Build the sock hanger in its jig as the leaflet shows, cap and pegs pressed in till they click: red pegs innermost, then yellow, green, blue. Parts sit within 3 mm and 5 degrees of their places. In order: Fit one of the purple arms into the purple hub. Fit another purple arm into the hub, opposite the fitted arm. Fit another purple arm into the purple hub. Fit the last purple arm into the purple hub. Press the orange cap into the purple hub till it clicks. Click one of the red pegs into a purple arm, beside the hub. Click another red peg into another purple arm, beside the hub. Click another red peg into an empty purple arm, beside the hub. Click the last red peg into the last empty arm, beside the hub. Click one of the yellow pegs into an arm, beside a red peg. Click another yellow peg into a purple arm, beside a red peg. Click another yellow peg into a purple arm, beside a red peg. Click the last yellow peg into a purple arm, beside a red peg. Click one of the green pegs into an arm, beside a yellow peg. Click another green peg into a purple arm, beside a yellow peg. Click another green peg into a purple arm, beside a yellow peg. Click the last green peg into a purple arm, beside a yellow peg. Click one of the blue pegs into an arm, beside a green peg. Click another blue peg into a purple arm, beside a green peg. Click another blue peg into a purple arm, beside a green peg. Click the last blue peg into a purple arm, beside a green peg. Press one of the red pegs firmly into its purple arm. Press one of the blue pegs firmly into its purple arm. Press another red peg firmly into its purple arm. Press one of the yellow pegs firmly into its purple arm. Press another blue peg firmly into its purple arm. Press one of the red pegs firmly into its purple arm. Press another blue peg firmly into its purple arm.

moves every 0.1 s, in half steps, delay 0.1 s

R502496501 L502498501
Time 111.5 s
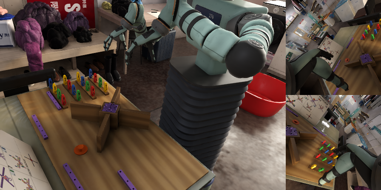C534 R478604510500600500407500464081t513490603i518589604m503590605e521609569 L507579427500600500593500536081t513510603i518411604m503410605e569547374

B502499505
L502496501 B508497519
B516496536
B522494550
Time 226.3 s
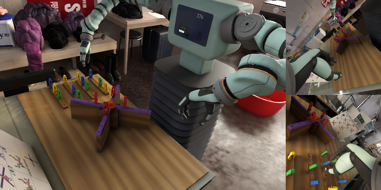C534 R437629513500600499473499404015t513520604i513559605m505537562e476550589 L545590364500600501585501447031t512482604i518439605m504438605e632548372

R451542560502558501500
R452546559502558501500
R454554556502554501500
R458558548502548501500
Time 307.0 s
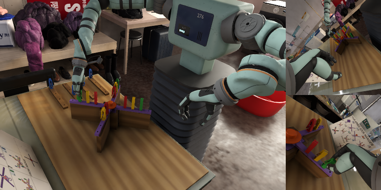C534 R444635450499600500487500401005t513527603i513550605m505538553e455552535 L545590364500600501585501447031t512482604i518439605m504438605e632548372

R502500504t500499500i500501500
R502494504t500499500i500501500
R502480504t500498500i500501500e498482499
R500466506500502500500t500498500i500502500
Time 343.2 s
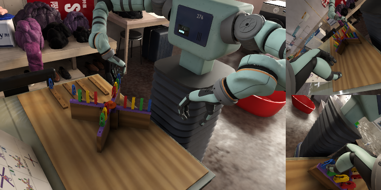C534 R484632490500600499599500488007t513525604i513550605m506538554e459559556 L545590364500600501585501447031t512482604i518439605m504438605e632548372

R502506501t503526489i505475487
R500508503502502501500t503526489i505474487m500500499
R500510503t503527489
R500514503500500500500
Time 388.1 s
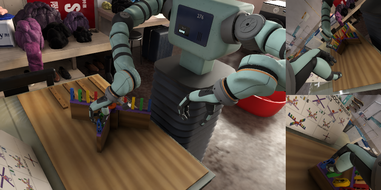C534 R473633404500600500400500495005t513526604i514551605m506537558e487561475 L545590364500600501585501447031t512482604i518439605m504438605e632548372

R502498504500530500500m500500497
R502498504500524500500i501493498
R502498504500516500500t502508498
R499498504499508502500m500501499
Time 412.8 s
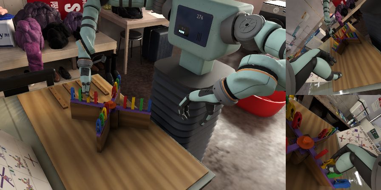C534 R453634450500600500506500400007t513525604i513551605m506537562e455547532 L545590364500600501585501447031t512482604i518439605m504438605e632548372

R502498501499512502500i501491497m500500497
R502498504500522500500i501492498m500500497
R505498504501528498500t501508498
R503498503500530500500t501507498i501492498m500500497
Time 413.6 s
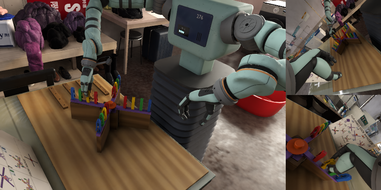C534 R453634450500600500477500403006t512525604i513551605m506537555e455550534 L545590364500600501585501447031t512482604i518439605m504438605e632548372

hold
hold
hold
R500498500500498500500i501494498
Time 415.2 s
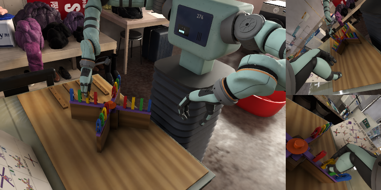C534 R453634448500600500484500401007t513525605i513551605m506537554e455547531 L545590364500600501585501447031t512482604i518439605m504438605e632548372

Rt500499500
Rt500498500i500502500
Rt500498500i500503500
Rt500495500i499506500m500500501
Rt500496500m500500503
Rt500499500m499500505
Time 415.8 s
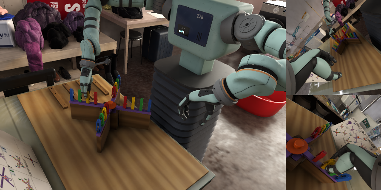C534 R453634448500600500484500401012t512521605i513555606m506537554e455547531 L545590364500600501585501447031t512482604i518439605m504438605e632548372

Rm499500505
Rm500500502
R502496501m500500502
R502492501m500500502
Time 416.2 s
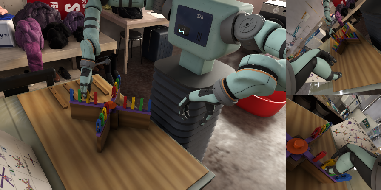C534 R453634448500600500484500401015t512520605i512559606m505537559e455547531 L545590364500600501585501447031t512482604i518439605m504438605e632548372

R503480503
R500466506m500500502
R487454515m500500502
R474446530500498500500
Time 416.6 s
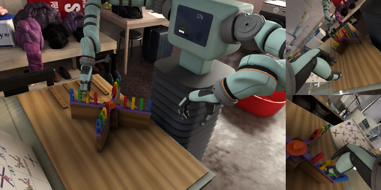C534 R453630448500600500484500401015t512520605i512559606m505536561e455544532 L545590364500600501585501447031t512482604i518439605m504438605e632548372

R457446553500496500500
R447452573500492500500
R451462587501484498500
R460470595501478498500
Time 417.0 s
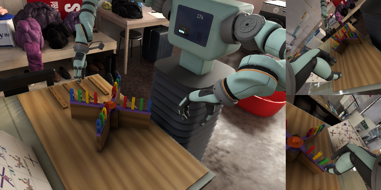C534 R444619459499600500488500401015t512520605i512559606m505536562e456533541 L545590364500600501585501447031t512482604i518439605m504438605e632548372

R475478603500472500500
R491486608500466500500
R506496603501460498500
R515506592501460498500
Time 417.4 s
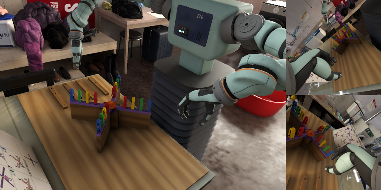C534 R438614481499600500508500400015t512520605i512559606m505536562e461538563 L544590364500600501585501447031t512482604i518439605m504438605e632548372

R516512567500472500500
R513514537501484498500
R507510517501492498500
R505506507
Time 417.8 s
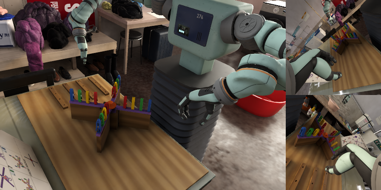C534 R441617496499600500530500404015t512520605i512559606m505536562e465540572 L545589364500600501585501447031t512482604i518439605m504438605e632548372

R503502503500498500500
R503500503
hold
R502498501
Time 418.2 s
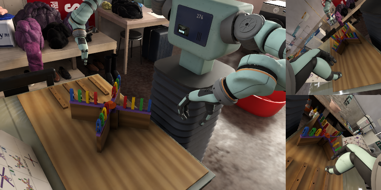C534 R441618496500600500531500405015t512520605i512559606m505536562e465540572 L544590364500600501585501447031t512482604i518439605m504438605e632548372

hold
hold
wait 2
R505478491500506500500
R510458477500516497500
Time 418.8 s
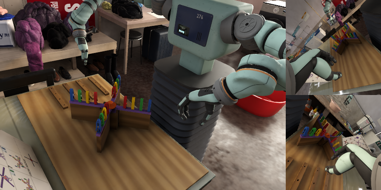C534 R441618496500600500531500405015t512520605i512559606m505536562e465540572 L544590364500600501585500447031t512482604i518439605m504438605e632548372

R519454450500532497500e498468487
R527460426503548497500
R531470416501556496500
R532478414498556496500
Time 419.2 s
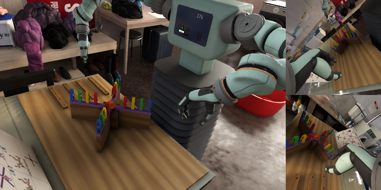C534 R445609483502600501502501400015t512520605i512559606m505536562e464534569 L545589364500600501585500447031t512482604i518439605m504438605e632548372

R532486414498554496500
R532492417498552496500
R531496416498554496500
R530498413495558496500
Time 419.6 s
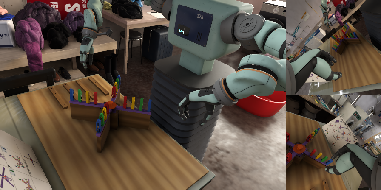C534 R452607464506600499462502407015t512520605i512559606m505536562e459529554 L545590364500600501585500447031t512482604i518439605m504438605e632548372

R530500410494560498500
R530504410496560499500
R533510410496560499500e505516372
R535512411496560499500
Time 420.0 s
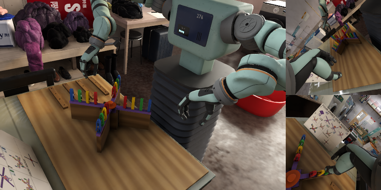C534 R459608443508599493425501433015t512520605i512559606m505536562e456534532 L545590364500600501585500447031t512482604i518439605m504438605e632548372

R535514411496560499500
R533522412496558499500
R533526412494558500500
R533532412494560500500
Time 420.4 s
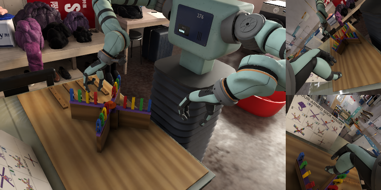C534 R466612422505599487404501473015t512520605i512559606m505536562e462538503 L545590364500600501585500447031t512482604i518439605m504438605e632548372

R533540422496554502500
R529548433496546502500
R519544456497532500500
R512532484497516500500
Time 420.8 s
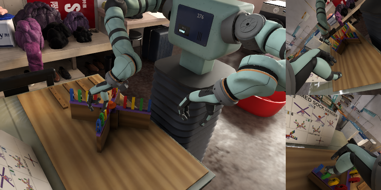C534 R472622405498599483401500510015t512520605i512559606m505536562e479549479 L545590364500600501585501447031t512482604i518439605m504438605e632548372

R506520500
R502512504500502500500
hold
R500502503
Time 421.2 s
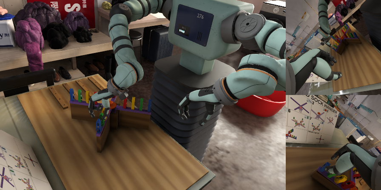C534 R473626403497598483401500515015t512520605i512559606m505536562e485554475 L545590364500600501585500447031t512482604i518439605m504438605e632548372

hold
hold
hold
hold
hold
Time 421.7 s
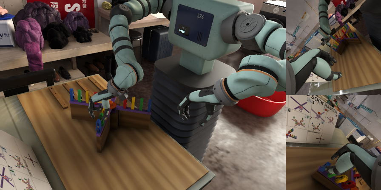C534 R473627403497599483401500515015t512520605i512559606m505536562e485554475 L545590364500600501585501447031t512482604i518439605m504438605e632548372

R500504506
R500514506
R502520504
R500522503t500504500i500496500
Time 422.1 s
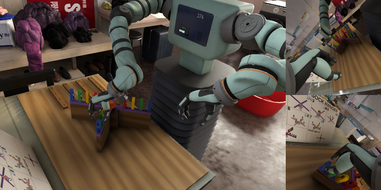C534 R473629403497599483401500515015t512520605i512559606m505536562e485556475 L545590364500600501585501447031t512482604i518439605m504438605e632548372

R499518504t500506500i500494500
R499510504t500506500i501494500
R502506504t500506500i501493500
Rt500504500i501494500
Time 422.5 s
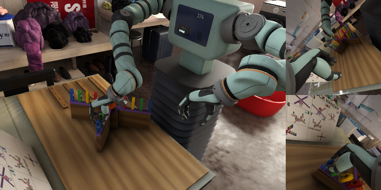C534 R472633403497599483401500515007t513525605i513553606m505536562e486559475 L545590364500600501585501447031t512482604i518439605m504438605e632548372

Rt500503499i500496499
Rt501508497i501493497m500500498
R500500503t501512496i502489496m500500497
Ri502489496
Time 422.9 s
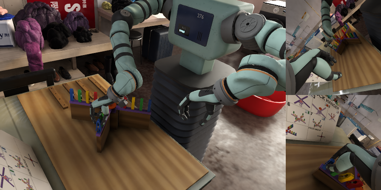C534 R473633404497599483401500515005t513526605i513552606m505537561e487559475 L545590364500600501585501447031t512482604i518439605m504438605e632548372

Rm500500497
R503498503500498500500
Rm500500497
R503498503500496500500
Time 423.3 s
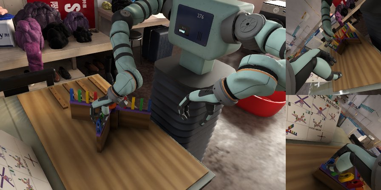C534 R473634403497599483401500515005t513527605i513551605m505537558e487559475 L545590364500600501585501447031t512482604i518439605m504438605e632548372

R506498502
Rm500500498
hold
hold
R502498504498498499500m500500498
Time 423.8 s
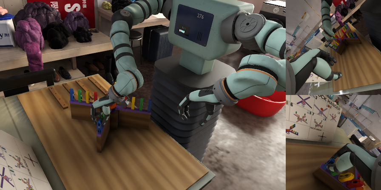C534 R474634403498599483401500513005t513527605i513551605m506537555e486559475 L545590364500600501585501447031t512482604i518439605m504438605e632548372

R503498503
R503498503500498500500
R503498503m500501499
R503498503500498500500
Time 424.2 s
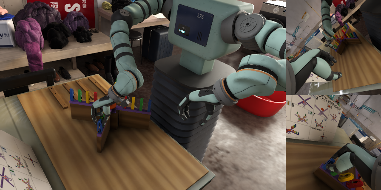C534 R474634403498598483401500512005t513527605i513551605m506537553e486559475 L545590364500600501585501447031t512482604i518439605m504438605e632548372

hold
hold
hold
R499498504
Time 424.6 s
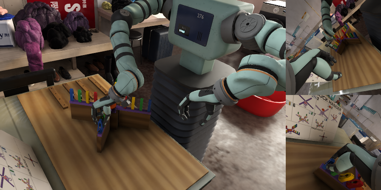C534 R474634403498599483401500511005t513527605i513551605m506538553e486559475 L545590364500600501585501447031t512482604i518439605m504438605e632548372

R497496503500502500500
Rt501508498i501492498
Rt500503499i500497499
Rt500499500i500501500
Rt500499500i500501500
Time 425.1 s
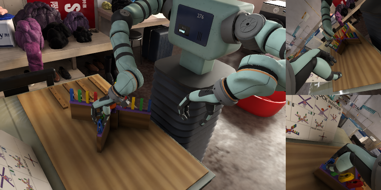C534 R474633403498599483401500512006t513526605i513552606m506538553e486559475 L545590364500600501585501447031t512482604i518439605m504438605e632548372

R499498504t500498500i500502500
Rt500498500i500502500
Rt500495500i500505500m500500501
Rm500499505
Rm500498506
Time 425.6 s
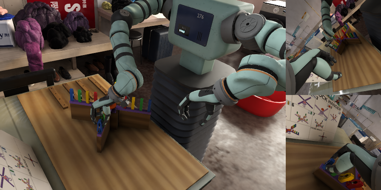C534 R474634403498599483401500512011t513523605i513555606m506538553e486559475 L545590364500600501585501447031t512482604i518439605m504438605e632548372

Rt500499500m500499506
Rm500500505
R500494503m500500502
R500492503m500500502
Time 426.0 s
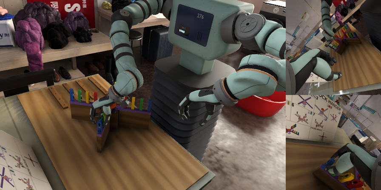C534 R474634403498599483401500512015t513520605i513558606m506536560e486559475 L545590364500600501585501447031t512482604i518439605m504438605e632548372

R502480504
R500466506m500501501e493474499
R494452516500492500500
R490442533500482500500
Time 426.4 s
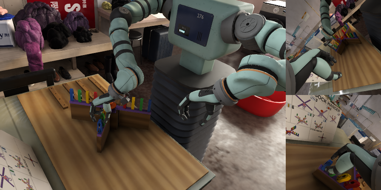C534 R474630404498599483401500512015t513520605i513559606m506536562e485556475 L545590364500600501585501447031t512482604i518439605m504438605e632548372

R480442557503468500500
R470446577506454500500
R467454588506446500500
R468462592506444500500
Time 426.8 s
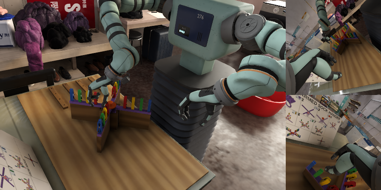C534 R470618415501599485401499487015t513520605i513559606m506537562e470543489 L545590364500600501585501447031t512482604i518439605m504438605e632548372

R469468594504444501500e445468625
R467474593506442502500
R467478593506442502500
R467482596504442501500
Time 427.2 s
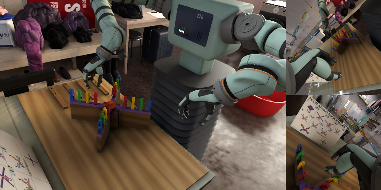C534 R462611435505599490415499447015t513520605i513559606m506537562e458536516 L545590364500600501585501447031t512482604i518439605m504438605e632548372

R467484596504442501500
R466488595506442502500
R467492596505442504500e518466592
R470496593503444503500
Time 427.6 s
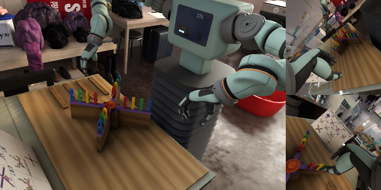C534 R455608455506600496447500415015t513520605i513559606m506537562e457532544 L545590364500600501585501447031t512482604i518439605m504438605e632548372

R471498586502448501500
R470498580500450503500
R469504582500450506500
R468512589500446506500
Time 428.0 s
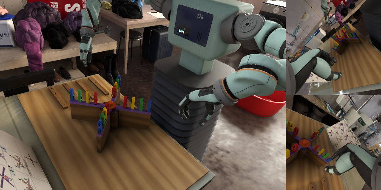C534 R449608475504600500485500401015t513520605i513559606m506537562e462527560 L545590364500600501585501447031t512482604i518439605m504438605e632548372

R471520586499446504500
R476530577499452502500
R483534554499466502500
R491528526500484500500
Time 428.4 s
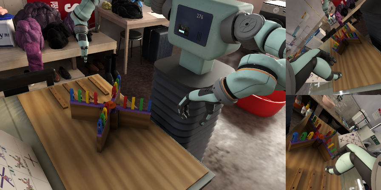C534 R442613493501600500524500403015t513520605i513559606m506537562e465535571 L545589365500600501585501447031t512482604i518439605m504438605e632548372

R498518511502494501500
R502508504
R503502503
R502500501
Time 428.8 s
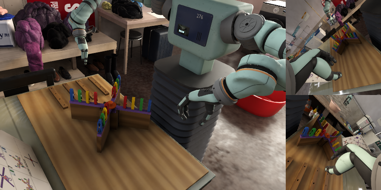C534 R441618496500600500531500405015t513520605i513559606m506537562e465538571 L544590364500600501585501447031t512482604i518439605m504438605e632548372

hold
hold
hold
hold
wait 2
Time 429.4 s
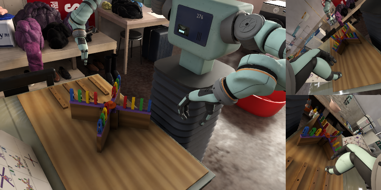C534 R441618496500600500531500405015t513520605i513559606m506537562e464538571 L545590364500600501585501447031t512482604i518439605m504438605e632548372

hold
R510484482500504500500
R520474462500508500500
R531480437500512500500
R539492415500518500500
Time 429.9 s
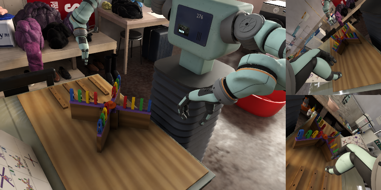C534 R443615490500600500527500404015t513520605i513559606m506537562e464537570 L545589364500600501585500447031t512482604i518439605m504438605e632548372

R543500405500520500500e474486430
R544508403498520499500e474478414
R545514405498520499500e477478398
R546520407499520502500e486468382
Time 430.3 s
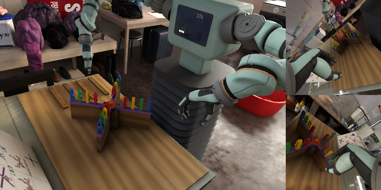C534 R453617469501600500512500401015t513520605i513559606m506537562e458534555 L545590364500600501585500447031t512482604i518439605m504438605e632548372

R542526415499518502500e491492391
R537530424500514500500e492530424
R524524447499512502500e494542455 Le500500500
R512522474
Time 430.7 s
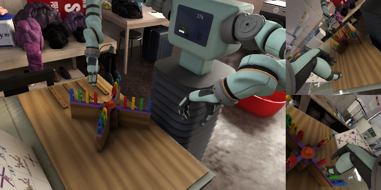C534 R461623450501600501500501400015t513520605i513559606m506537562e456533533 L545590364500600501585501447031t512482604i518439605m504438605e632548372

R504514493499504502500
R500506500
R502502501
hold
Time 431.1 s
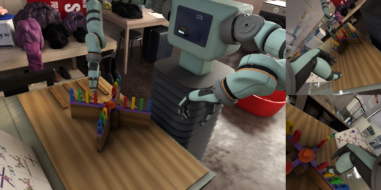C534 R462626448500600500497500400015t513520605i513559606m506537562e455539530 L545590364500600501585500447031t512482604i518439605m504438605e632548372

R500500503
hold
hold
hold
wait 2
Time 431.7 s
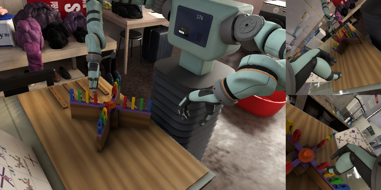C534 R462626448500600500497500400015t513520605i513559606m506537562e455539530 L545590364500600501585501447031t512482604i518439605m504438605e632548372

R502498504
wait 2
R500508503
R500518503500502500500
R500522503
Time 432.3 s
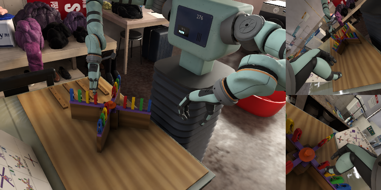C534 R462628448500600500497500400015t513520605i513559606m506537562e455540530 L545590364500600501585501447031t512482604i518439605m504438605e632548372

R500522503t500504500i499496500
R500518503t500506500i500494500
R502512504t500506500i500494500
R503506503t500505500i501493500
